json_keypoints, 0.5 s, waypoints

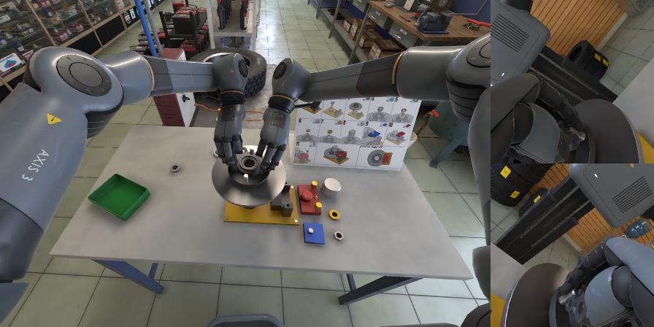R 486 -78 1073, -15 25 -96, -95 21 21, 0, tips 12 44 121, 25 59 125, 6 56 123, -14 43 56. L 508 20 1074, -23 -16 -96, 96 -22 -19, 0, tips 13 -44 121, 25 -59 125, 6 -57 123, -14 -43 56. Head -2 49. Camera 133 -4 1479, 66 -2 -75, -4 -100 0
{"right": {"points": [504.8, -108.2, 1187.8, 495.9, -80.2, 1071.1, 476.8, -75.9, 1075.2], "thumb": [12.1, 43.6, 121.0], "index": [24.5, 58.7, 124.7], "middle": [5.6, 56.0, 123.3], "ring": [-13.6, 43.2, 56.3]}, "left": {"points": [535.7, 38.9, 1188.9, 517.8, 17.6, 1071.8, 498.7, 22.0, 1075.6], "thumb": [12.5, -43.5, 120.7], "index": [24.6, -58.9, 125.2], "middle": [5.6, -56.5, 122.8], "ring": [-13.6, -43.0, 56.1]}, "head": [-0.037, 0.851]}

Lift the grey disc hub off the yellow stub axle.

{"right": {"points": [494.0, -65.1, 1197.5, 485.3, -36.5, 1080.8, 466.2, -32.3, 1085.0], "thumb": [22.4, 78.5, 99.4], "index": [22.5, 36.1, 113.6], "middle": [5.6, 40.9, 113.3], "ring": [-13.5, 43.3, 56.3]}, "left": {"points": [525.0, 82.9, 1197.8, 506.9, 61.1, 1080.7, 487.8, 65.4, 1084.6], "thumb": [23.2, -79.0, 98.2], "index": [22.4, -33.9, 113.0], "middle": [5.6, -41.7, 113.9], "ring": [-13.5, -43.1, 56.0]}}
